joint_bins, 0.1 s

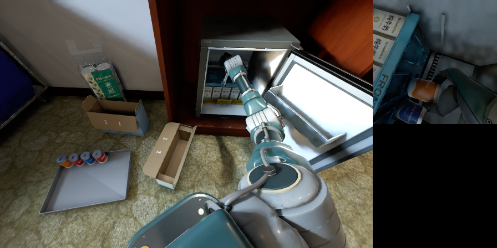R joints 39 50 -8 58 15 -37 -45, 644 -690 404, 19 -88 -43, 97 22 -3, 47, tips 15 15 124, 23 78 126, 7 76 125, -11 43 56, -22 42 51. Torso joints 115. Base. Head -32 52. Camera 116 -43 829, 52 -32 -79, -53 -85 0

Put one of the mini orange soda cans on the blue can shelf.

143 124 122 107 132 138 118 84 128 128 128 128 128 128 128 128 128 128 128 128 128 128 128 128 128 128 128 128 128
